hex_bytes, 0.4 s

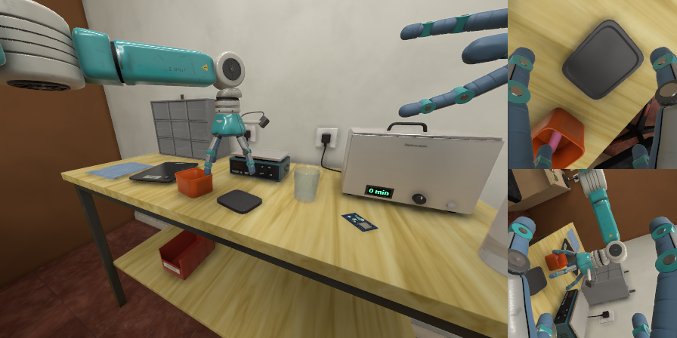R 180 -71 197, -93 7 36, 30 -40 86, 126, tips 0 -73 123, 72 0 123, 0 72 123, -72 0 123. L -61 126 430, 0 100 1, 77 0 -64, 126, tips 0 73 123, 73 0 123, 0 -73 123, -73 0 123. Camera 232, 0 31 95, 100 0 0

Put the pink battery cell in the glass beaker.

8008008008008008000008008008008008008008008008008008008007553E2755800800800000800800800800800800800800800800800800
